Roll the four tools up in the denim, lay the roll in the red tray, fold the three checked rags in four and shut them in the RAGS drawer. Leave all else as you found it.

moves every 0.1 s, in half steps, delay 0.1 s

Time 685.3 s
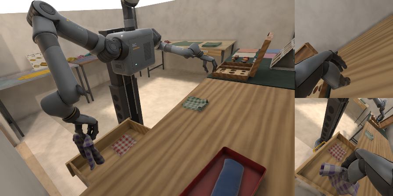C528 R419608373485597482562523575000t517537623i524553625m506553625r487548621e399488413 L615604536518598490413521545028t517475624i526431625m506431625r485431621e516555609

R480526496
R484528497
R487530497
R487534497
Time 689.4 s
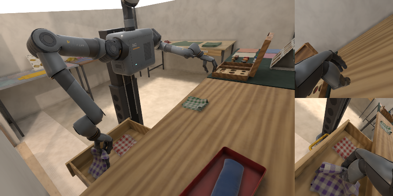C528 R423649388481595477560530574000t517537623i524553625m506553625r487548621e400511395 L615604536518598490413521545028t517475624i526431625m506431625r485431621e516555609

R524522528496500505500
R524522528495500503500t503525490m500491496
R525522529495500503500
R525524529495500503500
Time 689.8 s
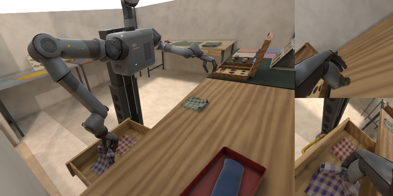C528 R427652393478594475560533573000t517537623i524553625m506553625r487548621e400515394 L615604536518598490413521545028t517475624i526431625m506431625r485431621e516555609

R522524529493500505500
R521524528493500505500
R524526528492500504500
R523526525493500502500i499483493
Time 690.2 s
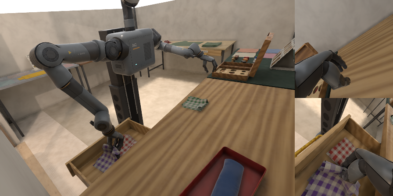C528 R433658400475592471558539572000t517537623i524553625m506552625r487548621e399522393 L615604536518598490413521545028t517475624i526431625m506431625r485431621e516555609

R520526522
R514524514t503526489
R509520511501500498500m500491495
R503512505
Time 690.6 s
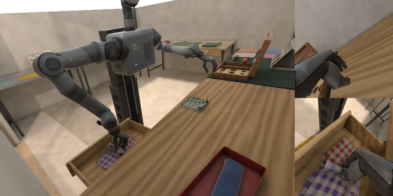C528 R437663405474591468558542570000t516536623i524552625m506552625r487548621e398531393 L615604536518598490413521545028t517475624i526431625m506431625r485431621e516555609

R502506501
hold
hold
R500500500i499484493m500491496
R502500501t503516494i499493497m500498498r499506501
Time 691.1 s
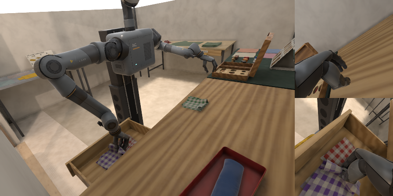C528 R438664406474591468558541571000t516536623i524552625m506552625r487548621e398532393 L615604536518598490413521545028t517475624i526431625m506431625r485431621e516555609

R502498504501500498500t501497499i501512501m500512500r499515501
R503498505t501484500i502520500m500518499r498524501
R503498505503500500500t500480501i502522499m500516499r498518500
R505498504i501514499m500513500
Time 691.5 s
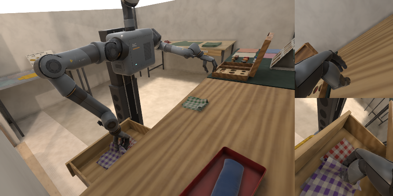C528 R438664407475592469558540571012t517533623i525562626m506562625r486562622e398532393 L615604536518598490413521545028t517475624i526431625m506431625r485431621e516555609

R503498503t500493500r499506499
R503498505501500498500t500498500i500501500
R503498505
R503498505
